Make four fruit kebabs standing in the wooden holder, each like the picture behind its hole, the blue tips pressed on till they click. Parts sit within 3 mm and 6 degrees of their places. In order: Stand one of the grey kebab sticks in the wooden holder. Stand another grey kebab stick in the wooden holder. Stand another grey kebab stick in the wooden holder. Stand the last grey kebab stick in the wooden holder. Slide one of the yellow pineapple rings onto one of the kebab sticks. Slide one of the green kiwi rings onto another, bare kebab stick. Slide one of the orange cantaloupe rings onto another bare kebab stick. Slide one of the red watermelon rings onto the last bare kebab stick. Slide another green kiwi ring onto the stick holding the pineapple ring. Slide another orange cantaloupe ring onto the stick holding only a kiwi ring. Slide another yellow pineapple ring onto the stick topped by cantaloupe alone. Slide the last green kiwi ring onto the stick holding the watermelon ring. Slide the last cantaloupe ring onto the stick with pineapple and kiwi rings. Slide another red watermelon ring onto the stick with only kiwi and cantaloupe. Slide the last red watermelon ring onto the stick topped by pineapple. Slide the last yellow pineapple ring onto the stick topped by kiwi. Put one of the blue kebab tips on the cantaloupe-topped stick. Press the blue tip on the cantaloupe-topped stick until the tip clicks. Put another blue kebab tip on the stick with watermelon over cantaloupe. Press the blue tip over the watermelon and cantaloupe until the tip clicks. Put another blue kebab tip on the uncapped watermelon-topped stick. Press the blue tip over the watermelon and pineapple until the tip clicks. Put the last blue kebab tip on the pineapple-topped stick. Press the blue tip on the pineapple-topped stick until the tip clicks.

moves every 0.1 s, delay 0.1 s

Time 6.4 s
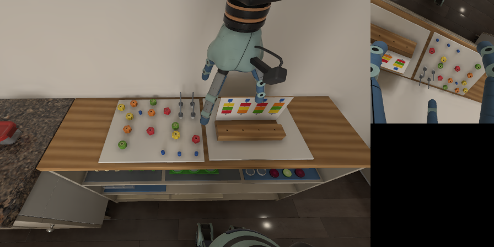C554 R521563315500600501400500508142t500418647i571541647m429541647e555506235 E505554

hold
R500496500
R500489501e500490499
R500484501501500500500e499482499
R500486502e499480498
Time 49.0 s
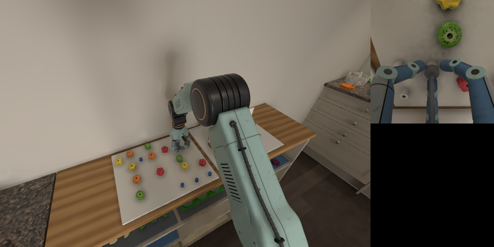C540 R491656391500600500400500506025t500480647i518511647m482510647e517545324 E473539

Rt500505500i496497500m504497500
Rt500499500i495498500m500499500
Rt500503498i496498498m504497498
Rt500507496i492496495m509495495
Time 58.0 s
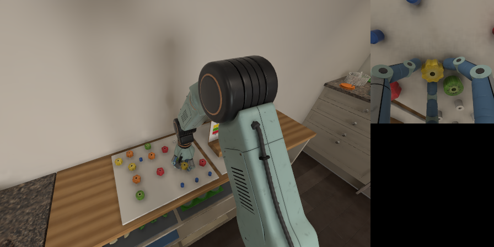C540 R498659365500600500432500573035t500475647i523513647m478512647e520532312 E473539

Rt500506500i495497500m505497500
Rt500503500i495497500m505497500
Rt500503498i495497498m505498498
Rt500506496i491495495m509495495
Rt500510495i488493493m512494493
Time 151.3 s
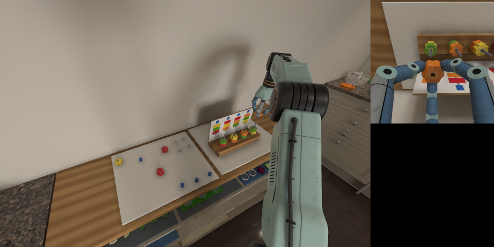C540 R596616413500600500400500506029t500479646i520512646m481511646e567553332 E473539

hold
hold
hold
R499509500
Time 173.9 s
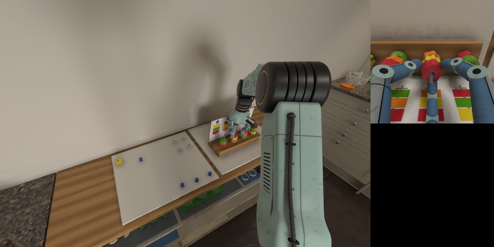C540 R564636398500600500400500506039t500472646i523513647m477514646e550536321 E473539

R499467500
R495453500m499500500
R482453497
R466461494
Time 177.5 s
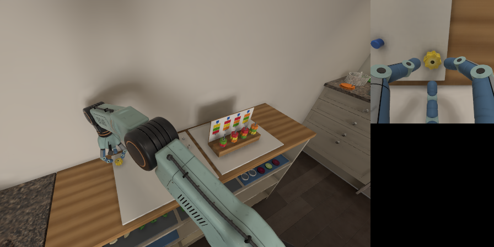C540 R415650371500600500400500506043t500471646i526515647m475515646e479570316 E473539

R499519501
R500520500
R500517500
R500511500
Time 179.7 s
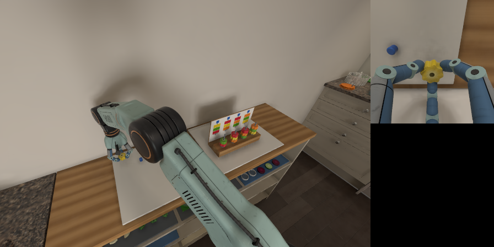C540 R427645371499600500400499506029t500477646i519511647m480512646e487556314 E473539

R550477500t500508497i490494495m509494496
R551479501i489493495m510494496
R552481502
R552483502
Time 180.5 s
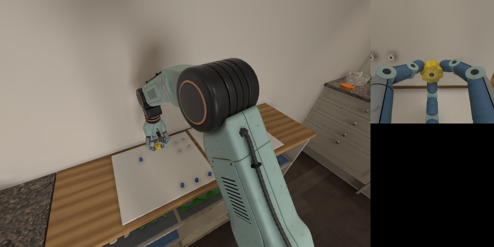C540 R473630373499600500400499506029t500477646i519511646m480511646e514530306 E473539

R552487507
R552487508
R552487509
R553488509
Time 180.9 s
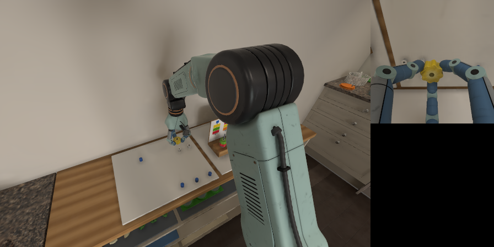C540 R496624376499600500400499506029t500477646i519511646m480511646e525525303 E473539

R552489510
R552489511
R551489513
R552490514
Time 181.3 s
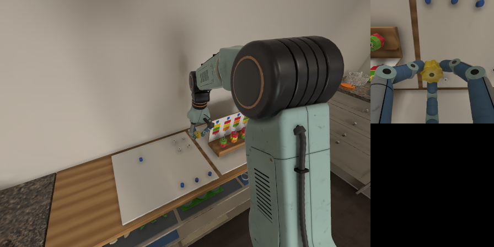C540 R519619381500600500400500506029t500477646i519511646m480511646e533523302 E473539

R552492515
R551493516
R546495515i491493496
R539496514
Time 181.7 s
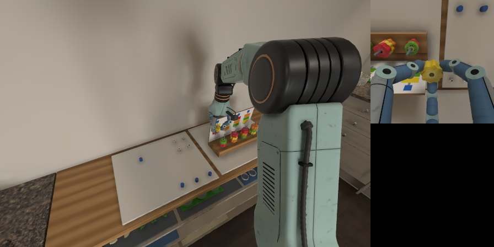C540 R541616387500600500400500506029t500477646i519511646m480511646e540524305 E473539

R526500510
R515503506
R506503503
Rt500507497i493497497m507494496
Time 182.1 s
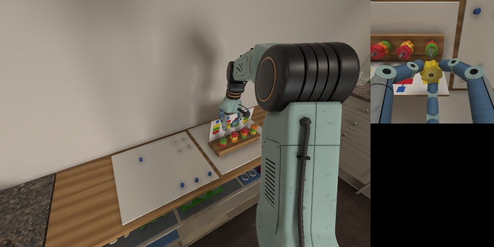C540 R549616390500600500400500506028t500477646i518508646m481513646e543526308 E473539

Rt500506498i496499499m505493497
Ri496500499m505492497
hold
R500502500i496499498
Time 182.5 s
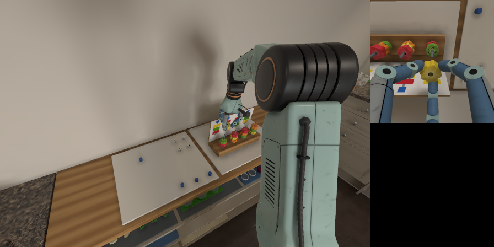C540 R549616390500600500400500506028t500477647i518509646m480512646e543526308 E473539

R499504499
R499506499
R499506499
R499505499t500507497i497499499m506492496
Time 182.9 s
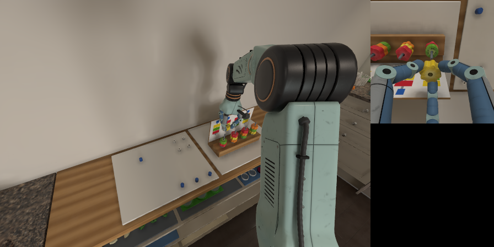C540 R548618390501600500400501506028t500477647i517509646m480512646e543526309 E473539

R499505499
R500505500
R500506500
R500506500
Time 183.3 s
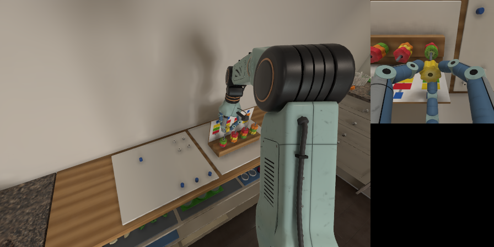C540 R548621390501600500400501506028t500477646i517510646m479512646e543527309 E473539

R500506500i498500499m507491496
R500505500
R500505500
R500506500
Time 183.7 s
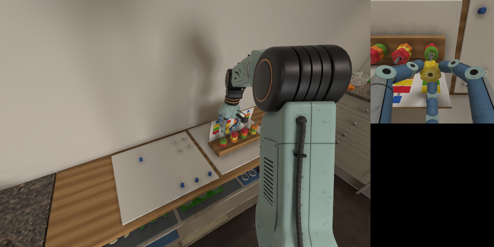C540 R548623390501600500400501506029t500477646i517510646m479512646e543527310 E473539

R500506500
R500506500
R500506500
R500505500
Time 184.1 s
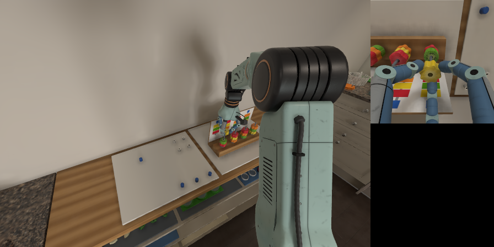C540 R548626390500600500400500506029t500477646i517510645m479512646e543528311 E473539

R500505500
R500506499
R500505499
R500503500
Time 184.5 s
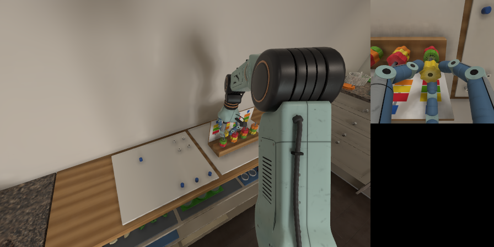C540 R548628390500600500400500506029t500477646i517510645m479512646e543528312 E473539

hold
hold
hold
R500509500
R500517500
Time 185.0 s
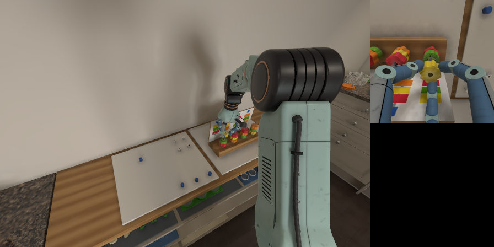C540 R548629390501600500400500506029t500477646i517510645m479512646e543529312 E473539

R500519500
R500516500
R500509500
hold
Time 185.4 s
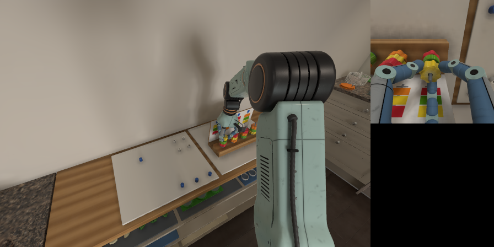C540 R548636390500600500400500506029t500477646i517510645m479512646e543531315 E473539

hold
Rt500505498i499499500m506494497
R500499500t500502499m502498499
Rt500499500i501501500m499500500
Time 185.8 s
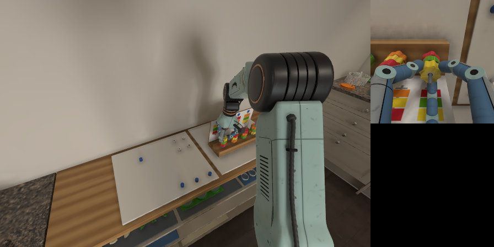C540 R548637390500600500400500506029t500477646i517510646m479512646e543531315 E473539

R500498500t500497500i503502500m497501500
R500493500t500495500i505503500m496502500
R499487498t500495500i506504500m495502500
R494478489i505503501m497502500
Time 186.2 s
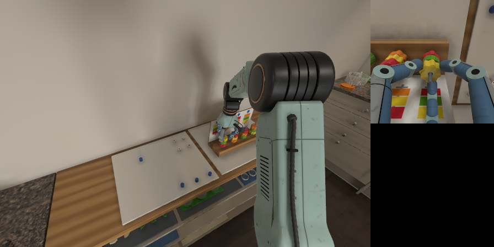C540 R548634390500600500400500506037t500472646i521512646m476514646e543530313 E473539

R488473479i504502501m499501500
R482486468
R479505462
R479518461
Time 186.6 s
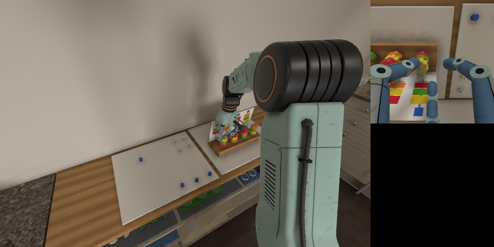C540 R542627379501600500400501506043t500470647i525514647m474515646e540522302 E473539

R480523462
R480527463
R481529465
R485528471
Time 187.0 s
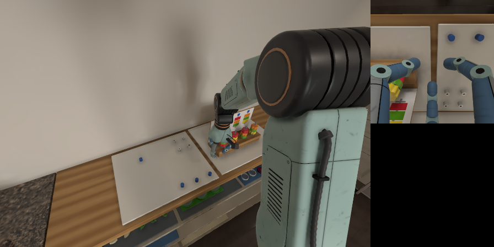C540 R533638363501600500400501506044t500470647i525515647m474515646e537520296 E473539

R488525477
R492519485
R496513492
R498507497
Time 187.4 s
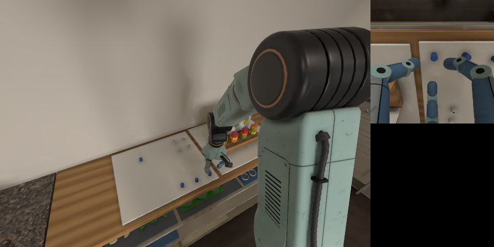C540 R529648354500600500400500506044t500470647i525515647m474515646e535521298 E473539

hold
hold
hold
R500506501t500505500i495497500m504498500
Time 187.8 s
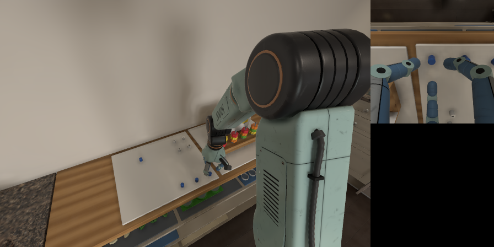C540 R528649354500600500400500506044t500470647i525515647m474515646e535521298 E473539

R500514501
R500519501t500505500m504498500
R500520500t500505500i496498500m504497500
R500516500t500504500m504497500
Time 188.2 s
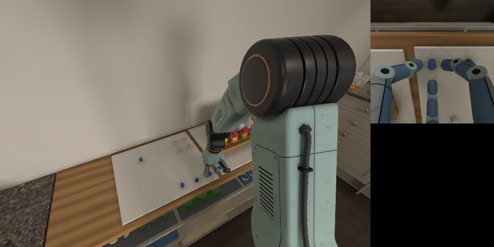C540 R528655354500600500400500506034t500475647i521512647m478513646e534523302 E473539

R500511500t500501499i498499499m501499499
R500506500t500505498i493496497m506497497
Rt500502499i497498499m502499499
Rt500505499i495497498m506497499
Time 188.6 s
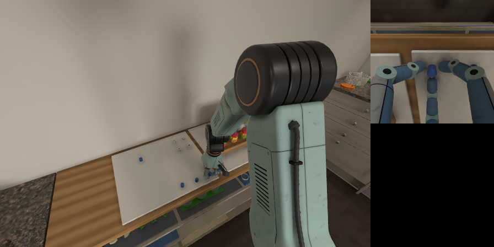C540 R528660354500600500400500506022t500481645i515509645m483510645e534525306 E473539

Rt500506498i493496497m508496497
Rt500501502i499499502m500500502
Rt500501502i500500502m500500502
Rt500498501i502501501m498501501
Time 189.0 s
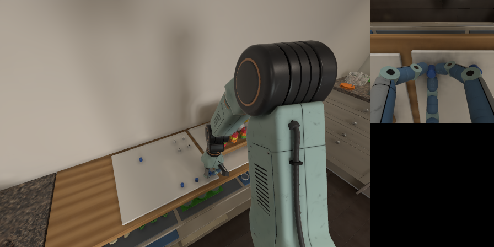C540 R528660354500600500400500506017t500483646i513507646m485509646e534525306 E473539

Rt500505498i495497497m506496497
Rt500508496i490494495m511494495
Rt500503501i499499502m501499502
Rt500499501i501501501m499501501
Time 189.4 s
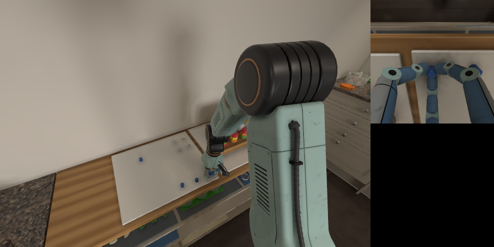C540 R528660354500600500400500506012t500485646i511506645m488507645e534525306 E473539

Rt500503499i496498498m503498498
Rt500507496i491495494m508495494
Ri492495495m508495495
R500499500t500508497i491495496m509495496
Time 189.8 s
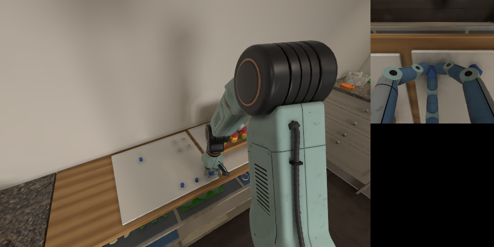C540 R528660354500600500400500506011t500486646i511506645m488507645e534525306 E473539

R501493500i491495496m508495496
R503484501t500507497
R512473505i491495495
R523464510
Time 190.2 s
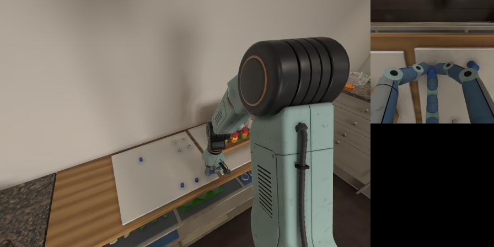C540 R529655355500600500400500506011t500486646i510506646m488507645e534524303 E473539

R531464514
R536469518
R538474522
R539478525500500500500
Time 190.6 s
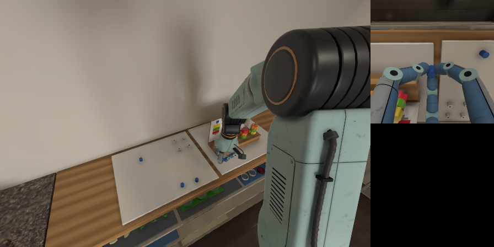C540 R543640361500600500400500506011t500486646i510506645m488507645e540520297 E473539

R539481527
R539482529
R538484531
R538485532
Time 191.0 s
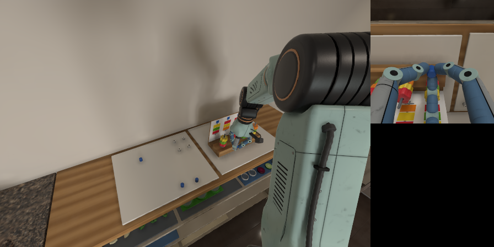C540 R563630375500600500400500506011t500486646i510506645m488507645e547523303 E473539

R536486533
R535487535
R534489537
R534490538
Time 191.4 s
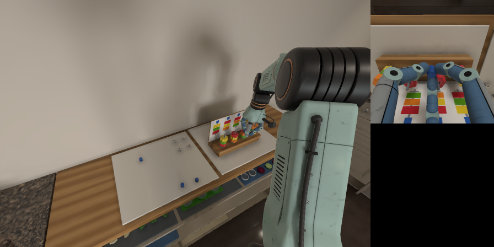C540 R578624390500600499400500506011t500486646i510506645m488507645e555530313 E473539

R533491539
R530492539
R526494538
R521497533
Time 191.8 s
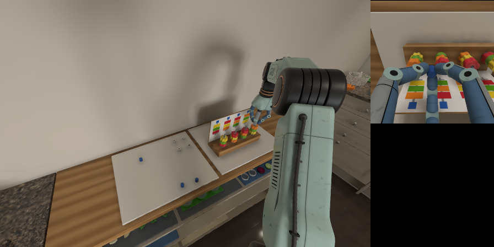C540 R591621406500600499400500506011t500486646i510506645m488507645e563544326 E473539

R515501524
R508504514
R503503506
hold
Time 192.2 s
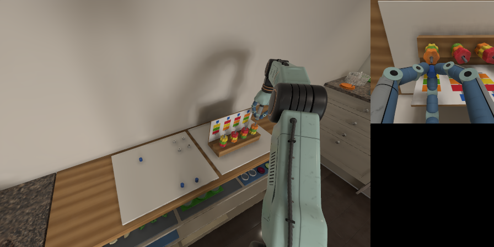C540 R596622413500600499400500506011t500486646i510506645m488507645e567553332 E473539

hold
hold
R500501500
R500503499
R499505499
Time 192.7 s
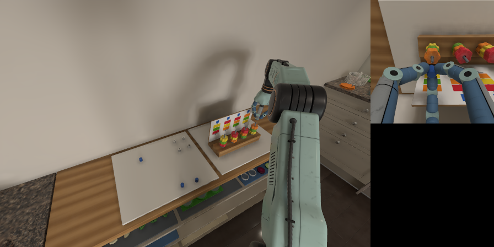C540 R596622413500600500400500506011t500486646i510506645m488507645e567553332 E473539

R499505499i491494494m508496496
R499505499
R500505500
R500506500
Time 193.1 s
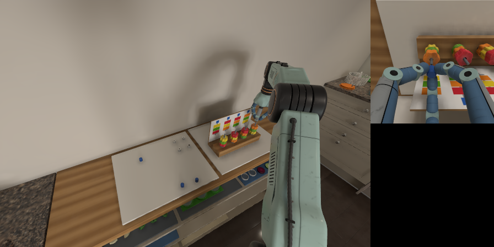C540 R596624413500600500400500506011t500486646i510506645m488507645e567553332 E473539

R500506500
R500506500
R500506500
R500506500
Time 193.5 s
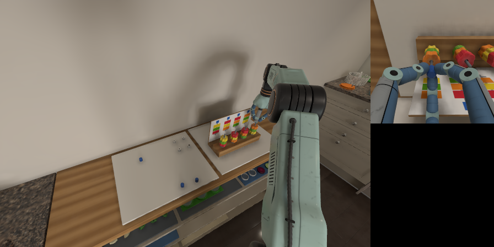C540 R596627413500600500400500506011t500486646i510506645m488507645e567553332 E473539

R500506500
R500506500
R500504500
hold
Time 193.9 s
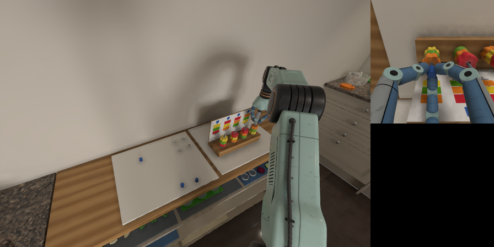C540 R596629413500600500400500506011t500486646i510506645m488507645e567554332 E473539

hold
Rt500505498i494496497m506497498
R500500500t500501499i498499499m502499499
R500499500t500499500i501501500m499501500
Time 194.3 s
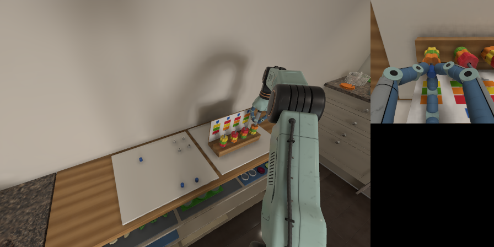C540 R596629413500600500400500506011t500486646i510506645m488507645e567554332 E473539

R500498500t500497500i503502500m497502500
R500495500t500495500i504502500m496502500
R500492500t500496500
R501489501t500497500i504502500
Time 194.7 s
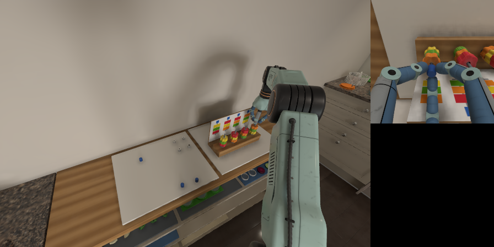C540 R596628413500600500400500506017t500483646i513508645m485509645e567554332 E473539

R501489501t500498500i504502501m498501501
R501494501m498501501
R500498500
hold
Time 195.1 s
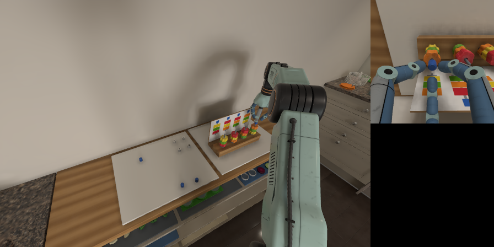C540 R596624413500600500400500506025t500479646i518510646m482510646e567553332 E473539

hold
Rt500504500i496498500m504498500
hold
Rt500504500m504498500
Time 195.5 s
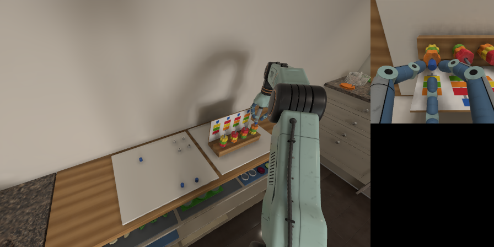C540 R596624413500600500400500506020t500482646i516509646m484509647e567553332 E473539

Rt500504500i496498500m504497500
Rt500504500i496498500m504497500
Rt500504500i496498500m504497500
Rt500504500i496497500m504498500
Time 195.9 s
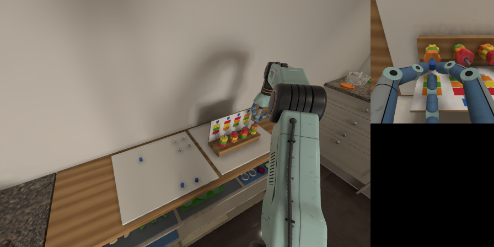C540 R596624413500600500400500506011t500486646i511507646m489506647e567553332 E473539

Rt500504500i496497500m504498500
Rt500504500i496497500m505498500
Rt500504500i496498500m505497500
Rt500504500i496498500m505497500
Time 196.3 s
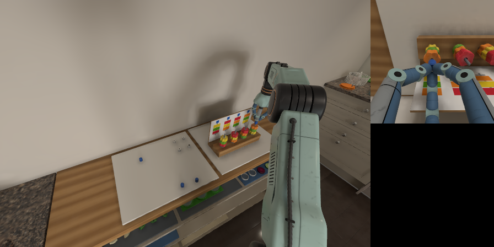C540 R596624413500600500400500506002t500491646i508504647m493504647e567553332 E473539

Rt500504500
Rt500502499i496498498m504498498
R500503500t500505498i493496496m507496496
R500507500
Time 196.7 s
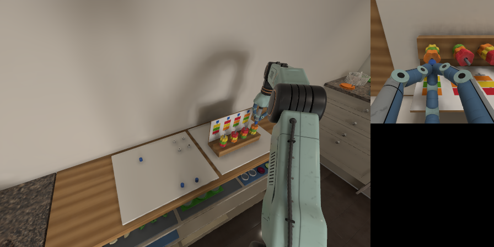C540 R596625413500600500400500506000t500492647i507504647m494504648e567553332 E473539

R500509500m507496496
R500512500
R501516500
R501518500
